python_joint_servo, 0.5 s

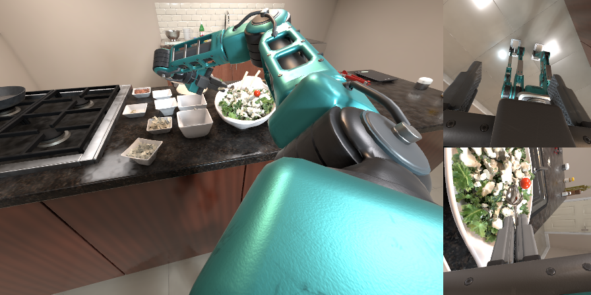R joints 116 57 -133 75 -119 115 44, 404 -602 175, -46 -76 -47, -36 -32 88, 6. L joints 124 44 -89 106 -59 105 -113, 370 170 288, 0 0 -100, 0 -100 0, 94. Torso joints 220. Camera 84 -73 395, 40 -66 -63, -85 -52 0
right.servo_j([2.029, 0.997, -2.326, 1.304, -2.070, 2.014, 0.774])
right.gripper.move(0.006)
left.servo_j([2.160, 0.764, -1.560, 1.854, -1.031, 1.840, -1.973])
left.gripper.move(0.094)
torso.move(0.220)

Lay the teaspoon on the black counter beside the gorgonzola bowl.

right.servo_j([1.970, 0.759, -2.227, 1.372, -1.921, 2.005, 1.364])
right.gripper.move(0.000)
left.servo_j([2.161, 0.764, -1.559, 1.853, -1.030, 1.840, -1.973])
